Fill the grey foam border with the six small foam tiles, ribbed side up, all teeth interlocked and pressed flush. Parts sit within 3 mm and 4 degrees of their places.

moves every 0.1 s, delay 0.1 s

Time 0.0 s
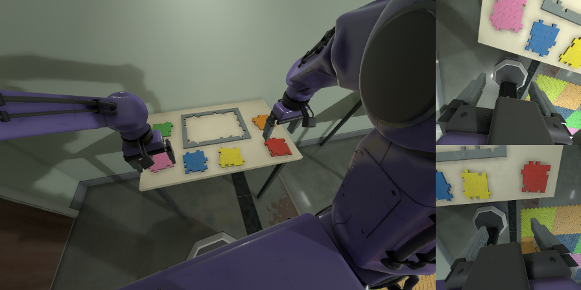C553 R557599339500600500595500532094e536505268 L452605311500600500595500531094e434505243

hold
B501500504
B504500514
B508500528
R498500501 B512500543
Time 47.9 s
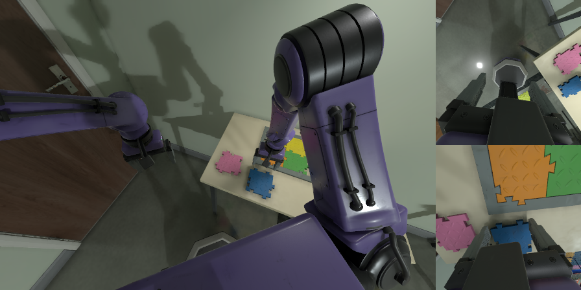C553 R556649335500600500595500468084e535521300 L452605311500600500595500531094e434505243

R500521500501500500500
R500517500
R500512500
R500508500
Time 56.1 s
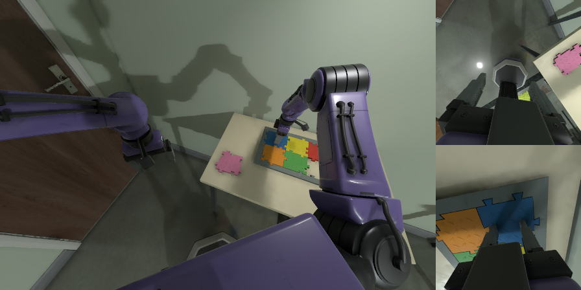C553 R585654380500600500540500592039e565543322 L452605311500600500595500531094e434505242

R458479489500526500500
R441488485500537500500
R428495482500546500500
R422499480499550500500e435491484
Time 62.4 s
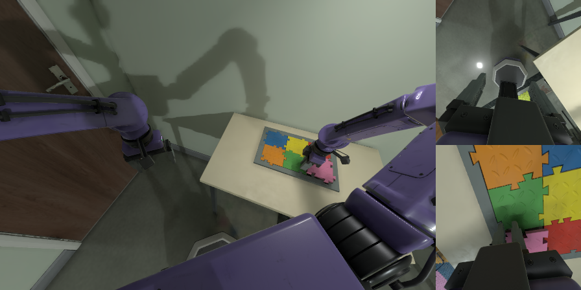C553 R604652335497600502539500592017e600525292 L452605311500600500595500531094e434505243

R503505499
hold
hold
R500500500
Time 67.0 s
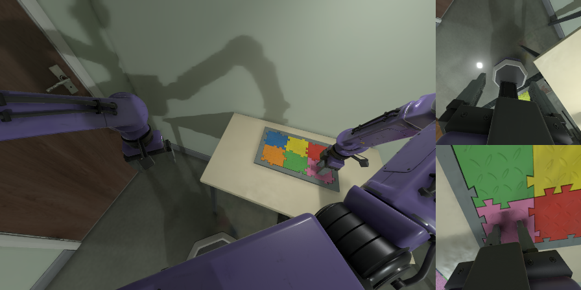C553 R625656334500600500538500592052e604530295 L452606311500600500595500531094e434505243

R481473505500500500528
R464479509
R449484513
R438479517
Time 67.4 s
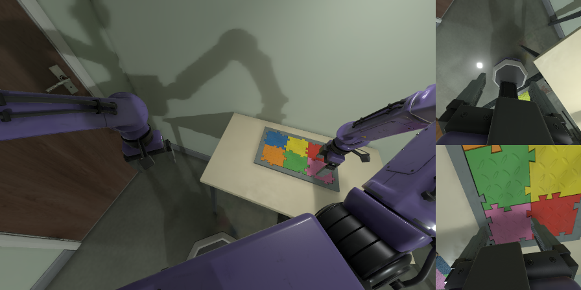C553 R619649336500600500538500592094e599525293 L452605311500600500595500531094e434505243

R432469518
R430459518
R429454517
R430453516
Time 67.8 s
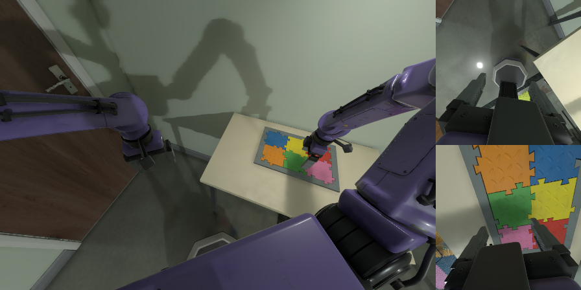C553 R597638341500600500538500592094e583515293 L452606311500600500595500531094e434505243

R434456516
R447464513
R462474510
R478484506
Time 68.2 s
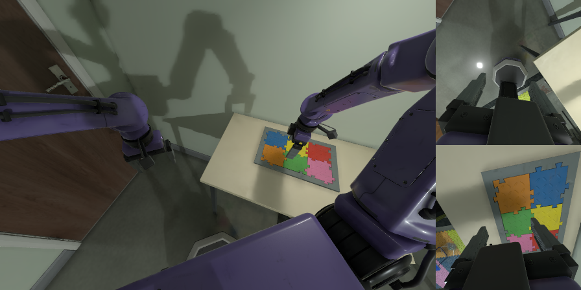C553 R579626345501600500538500592094e572510289 L453606311500600500595500531094e434505243

R489492503
hold
hold
hold
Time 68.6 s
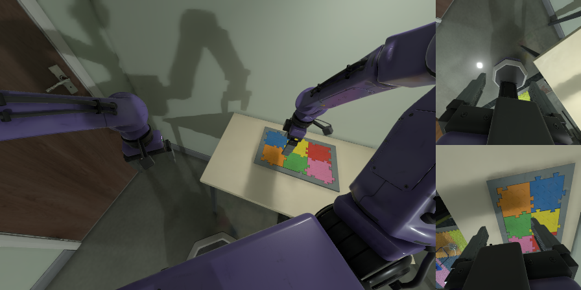C553 R576625346500600500538500592094e571509288 L452606311500600500595500531094e434505243

hold
hold
hold
hold
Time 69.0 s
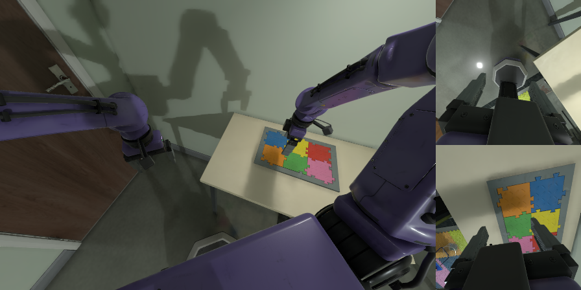C553 R576624346500600500538500592094e571509288 L452606311500600500595500531094e434505243

hold
hold
hold
hold
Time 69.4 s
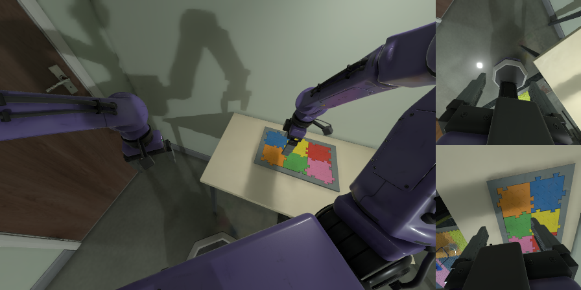C553 R576624346500600500538500592094e571509288 L452606311500600500595500531094e434505243

done
